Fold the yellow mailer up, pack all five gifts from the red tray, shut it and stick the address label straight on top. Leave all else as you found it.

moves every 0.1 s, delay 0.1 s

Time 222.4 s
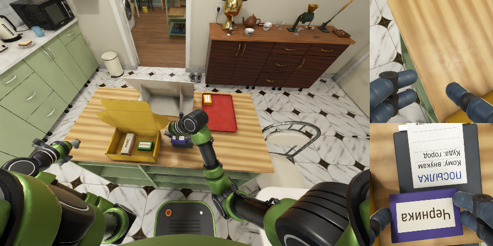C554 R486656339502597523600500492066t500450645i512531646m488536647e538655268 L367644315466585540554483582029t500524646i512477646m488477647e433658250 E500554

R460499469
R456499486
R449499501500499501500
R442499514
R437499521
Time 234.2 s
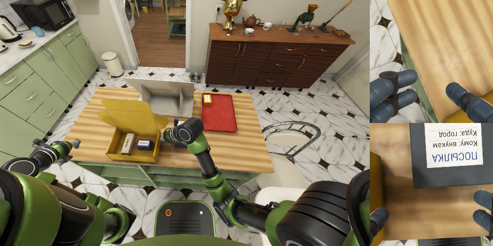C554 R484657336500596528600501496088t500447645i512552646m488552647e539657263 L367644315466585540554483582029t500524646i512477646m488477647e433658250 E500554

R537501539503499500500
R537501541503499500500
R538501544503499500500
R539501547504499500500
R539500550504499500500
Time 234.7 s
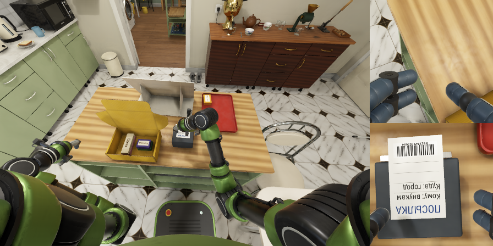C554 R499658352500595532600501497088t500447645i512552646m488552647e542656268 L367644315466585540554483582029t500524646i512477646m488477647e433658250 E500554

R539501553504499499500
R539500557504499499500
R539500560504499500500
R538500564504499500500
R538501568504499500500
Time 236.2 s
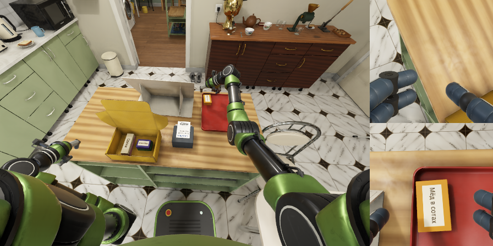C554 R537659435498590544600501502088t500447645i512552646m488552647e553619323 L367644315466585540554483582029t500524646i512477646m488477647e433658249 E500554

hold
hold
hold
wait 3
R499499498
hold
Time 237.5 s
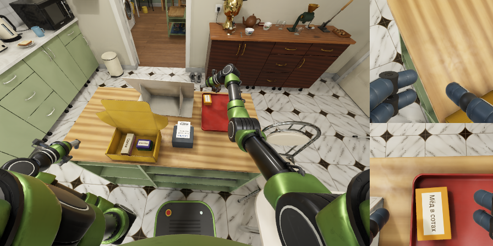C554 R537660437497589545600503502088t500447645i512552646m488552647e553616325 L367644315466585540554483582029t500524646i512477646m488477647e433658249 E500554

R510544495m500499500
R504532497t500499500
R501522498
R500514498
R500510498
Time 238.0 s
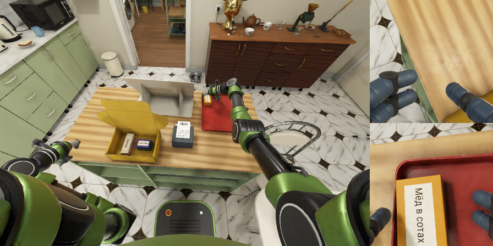C554 R540677436487587547599515501085t500448645i512551646m488550647e557617324 L367644315466585540554483582029t500524646i512477646m488477647e432658249 E500554

hold
hold
Rm500501500
hold
hold
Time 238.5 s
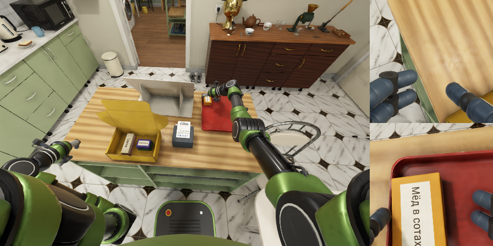C554 R540679436487587547599514501085t500448645i512551646m488549646e557616325 L367644315466585540554483582029t500524646i512477646m488477647e433658250 E500554

Rm500502501
Rt500505500i500495500m500495501
Rt500513500i500488500m500487501
Ri500488500
Rt500502500i500499500m500497500
Rt500508499i500495500m500493500
Rt500525494i500481497m500480497
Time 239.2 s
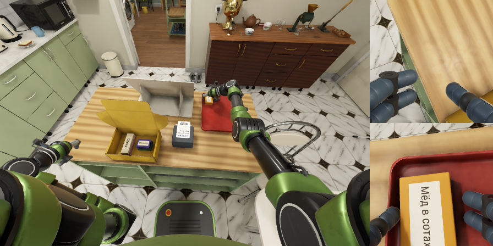C554 R540679436488587547599514501065t500459645i512541647m488541646e557616325 L367644315466585540554483582029t500524646i512477646m488477647e433658250 E500554

Rt500537489i500470494m500470495
Rt500531490i500473494m500472494
Rt500493502i500502501m500501501
Rt500492503
Rt500491503i500503501
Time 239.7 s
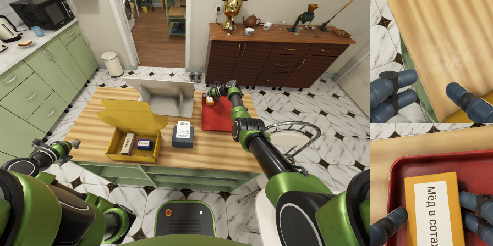C554 R540679436487587547599514501050t500468644i512535646m488536646e557616325 L367644315466585540554483582029t500524646i512477646m488477647e433658250 E500554

Rt500494501m500501501
Rt500499500i500501500
Rt500502499
Rt500503499m500502501
R500502498i500499500m500502502
hold
R500503498
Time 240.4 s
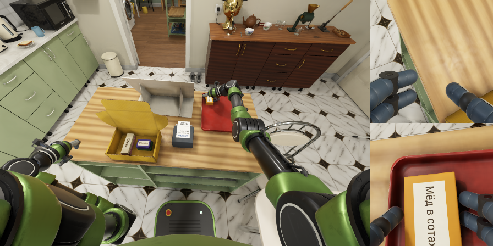C554 R540679436487587547599514501058t500462645i512537647m488536646e557616325 L367644315466585540554483582029t500524646i512477646m488477647e433658250 E500554

hold
R500504498
R500505498m500503501
hold
Rm500504501
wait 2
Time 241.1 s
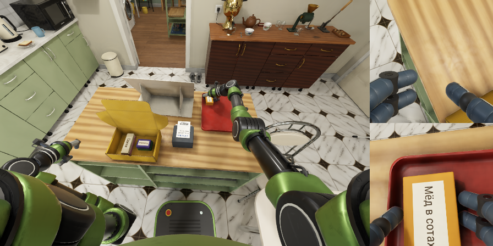C554 R540679436488587547599514500057t500462645i512536647m488535647e557615326 L367644315466585540554483582029t500524646i512477646m488477647e433658250 E500554

R499503497500500493500t500499500i500502500m500507501
R499502496500501486500
R499501496500501486500
Rm500507500
hold
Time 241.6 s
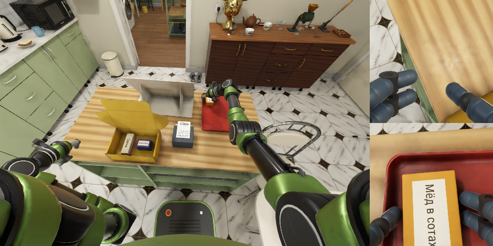C554 R540680435499588547600502500060t500461645i512538647m488539647e555618323 L367644315466586540554483582029t500524646i512477646m488477647e433658249 E500554

Rm500500499
Rm500497499
Rm500496500
Rt500504500i500496500m500496500
Rt500505500i500495500m500495500
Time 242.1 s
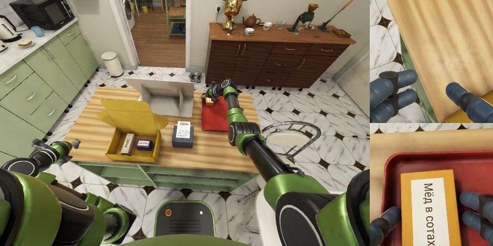C554 R540680435500588547600500500060t500461645i512538647m488539646e554619323 L367644315466585540554483582029t500524646i512477646m488477647e433658250 E500554

Ri500495500m500495500
R501499499t500499500i500495500m500495500
Ri500499500m500495500
Rm500495500
Rm500495500
Rt500504500i500497499m500498500
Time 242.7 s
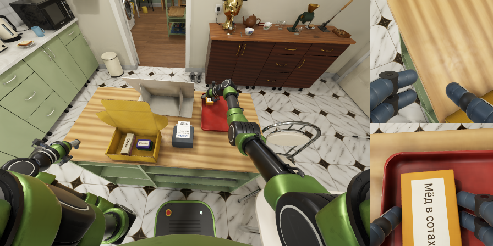C554 R540680435500588547600500500054t500462645i512534647m488533647e554619323 L367644315466585540554483582029t500524646i512477646m488477647e433658250 E500554

Rt500510499i500493499m500495499
Rt500515497i500489498m500492498
Rm500490498
Rt500514497i500488498m500489498
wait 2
R500480498
R499462496
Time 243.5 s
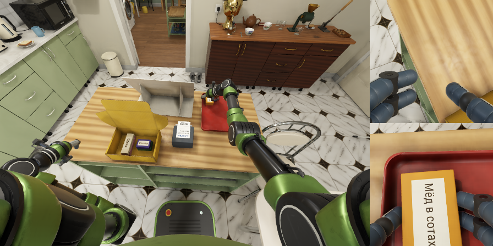C554 R540680435500588547600500500050t500465645i512532647m488532647e554619323 L367644315466585540554483582029t500524646i512477646m488477647e433658249 E500554

R493449486
R486449473
R480460461
R475473453
R472483446
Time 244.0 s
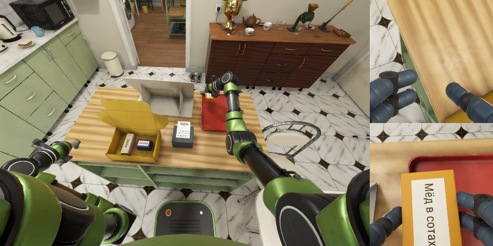C554 R536663427500588548600500500050t500465645i512532647m488532647e552627316 L367644315466585540554483582029t500524646i512477646m488477647e433658249 E500554

R469489440500501500500
R466491434
R464492429
R462492425499501500500
R460493421499501500500
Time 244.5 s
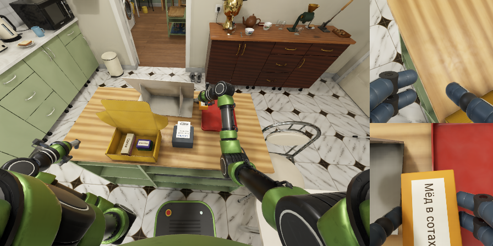C554 R523658402501588548600500499050t500465645i512532647m488532647e547643299 L367644315466585540554483582029t500524646i512477646m488477647e433658250 E500554

R459494420
R458495418
R458496419500501500500
R458496420
R459497422
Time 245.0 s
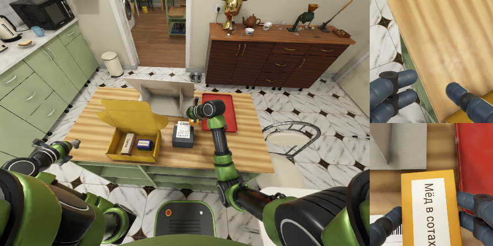C554 R508656374502588548600499498050t500465645i512532647m488532647e543653276 L367644315466586540554483582029t500524646i512477646m488477647e433658250 E500554

R459497425499501501500
R460498430499501501500
R461498436
R464498443
R465499449500501501500
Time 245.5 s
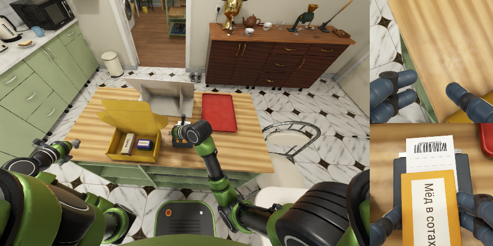C554 R491656345502588547600499496050t500465645i512532647m488532647e543658258 L367644315466585540554483582029t500524646i512477646m488477647e433658250 E500554

R464499459
R462499468
R457499479
R451499488
R444499498500500500500
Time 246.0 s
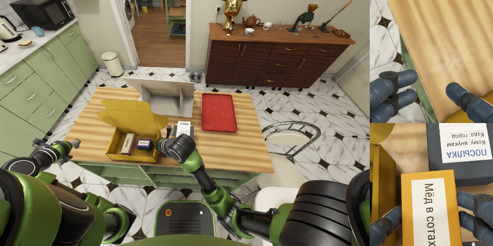C554 R474656329503588547600500495050t500465645i512532647m488532647e542658255 L367644315466585540554483582029t500524646i512477646m488477647e433658250 E500554

R438499505
R434499511
R431499515
R431498518
R431498520500500501500
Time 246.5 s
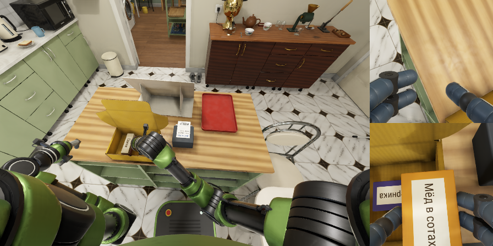C554 R451656332503588547600499494050t500465645i512532647m488532647e526654263 L367644315466585540554483582029t500524646i512477646m488477647e433658250 E500554

R433498520
R436499518
R440501515
R446507512
R459523508
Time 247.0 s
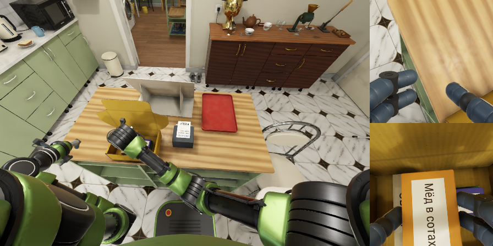C554 R422656340504588547600499494050t500465645i512532647m488532647e507644272 L368644315466585540554483582029t500524646i512477646m488477647e433658250 E500554

R474538505
R487541502
R496533500
R500520499
R501510499
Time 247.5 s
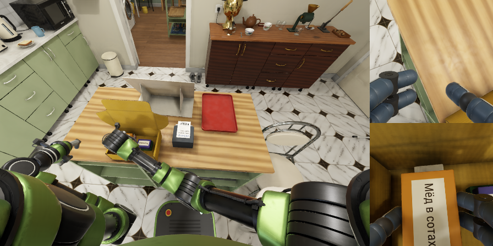C554 R413669342503588547600499494050t500465645i512532647m488532647e502640274 L368644315466585540554483582029t500524646i512477646m488477647e433658250 E500554

hold
hold
hold
R501499499
hold
hold
hold
R501499499
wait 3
Rt500509499i500492499m500492499
Rt500503500i500498500m500498500
Rt500499500i500501500m500501500
Rt500498500i500502500m500502500
Rt500497500i500503500m500503500
Rt500496500i500505500m500505500
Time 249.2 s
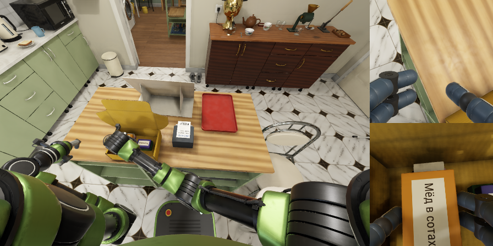C554 R412670342503588547600500494054t500463645i512534647m488534647e502641274 L368644315466585540554483582029t500524646i512477646m488477647e433658250 E500554

Rt500493500i500508500m500508500
Rt500495500
hold
hold
R501496499
R501482499
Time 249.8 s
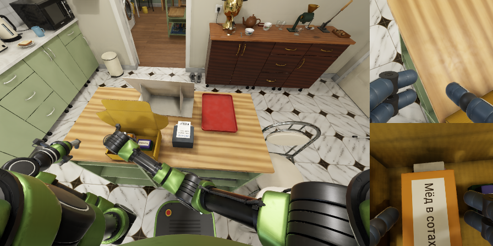C554 R412670342503588547600500494068t500457645i512542647m488542647e502641274 L368644315466585540554483582029t500524646i512477646m488477647e433658250 E500554

R503467499
R511453495501500501500
R522448490502501502500
R538451484504501503500
R551457479505501505500
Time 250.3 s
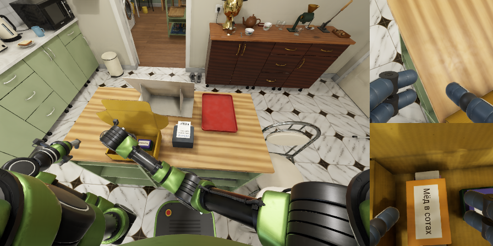C554 R415658341502588548600501494068t500457645i512542647m488542647e502640274 L368644315467586540554483582029t500524646i512477646m488477647e433658250 E500554

R561465478505501505500
R566471480506501506500
R570477484506501506500
R572480487506501506500
R572483491506501506500
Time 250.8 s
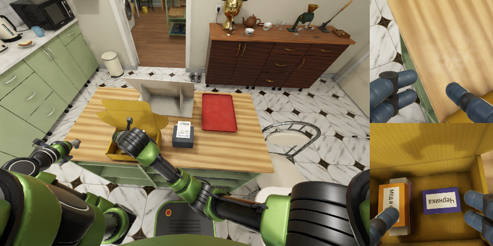C554 R437643334495584554599510494068t500457645i512542647m488542647e517650267 L368644315467585540554483582029t500524646i512477646m488477647e433658250 E500554

R571484496507501506500
R570485503507502506500
R569485508507502506500
R568485514507502506500
R568486519507501507500
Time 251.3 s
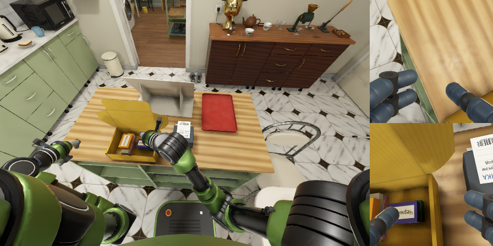C554 R465637333488578562598519494068t500457645i512542647m488542647e537657258 L367644315467585540554483582029t500524646i512477646m488477647e433658250 E500554

R568488525508501507500
R563489526508501507500
R545492519
R525495510
hold
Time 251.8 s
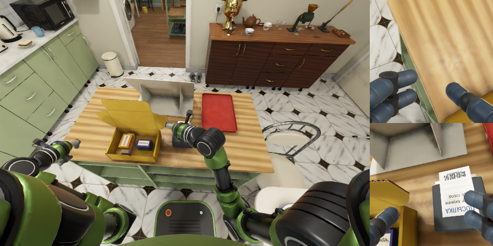C554 R490632343482570569596529496068t500457645i512542647m488542647e548659251 L367644315466585540554483582029t500524646i512477646m488477647e433658250 E500554

R503499500
hold
hold
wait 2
R501500499
hold
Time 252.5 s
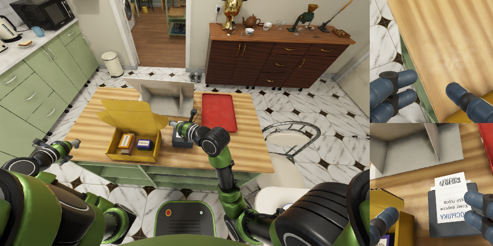C554 R492632344482569570595530495068t500457645i512542647m488542647e548659250 L367644315466585540554483582029t500524646i512477646m488477647e433658250 E500554

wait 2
B500501500
B497507499
B492517498
B488529496
B484539495
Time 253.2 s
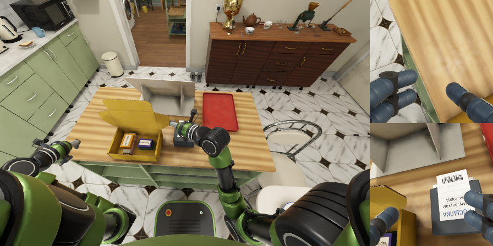C554 R491632344481570569595530495068t500457645i512542647m488542647e547658249 L367644315466585539554483583029t500524646i512477646m488477647e431658249 E500554

B480548495
B477554494
B476557493
R501500499 B475558493
B476556493
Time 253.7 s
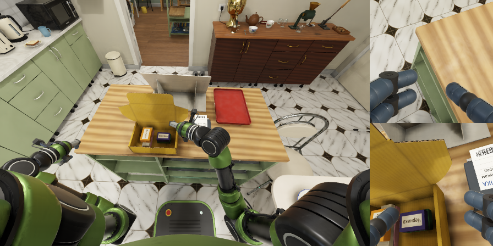C554 R492632344482569570595529495068t500457645i512542647m488542647e552659252 L367644315466585540554483582029t500524646i512477646m488477647e436658251 E500554

B478553493
B481547494
B484539495
B488528497
R504500500500500501500 B492517498
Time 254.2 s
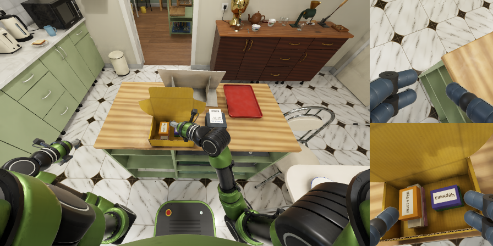C554 R493632344482569570596529495068t500457645i512542647m488542647e552659251 L368645315467586540554483582029t500524646i512477646m488477647e436658251 E500554

B497507499
hold
R502500501
hold
hold
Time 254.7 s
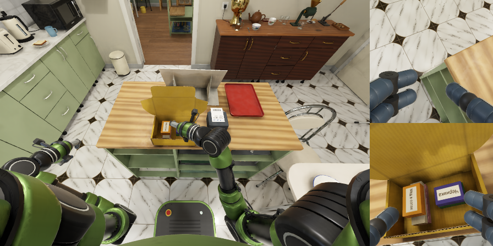C554 R492632344481569570595530495068t500457645i512542647m488542647e548659249 L367644315466585540554483582029t500524646i512477646m488477647e432658250 E500554

hold
hold
hold
hold
R495479507506502506500t500505500i500495500m500495500 L519500513512513505500t500495500i500504500m500505500
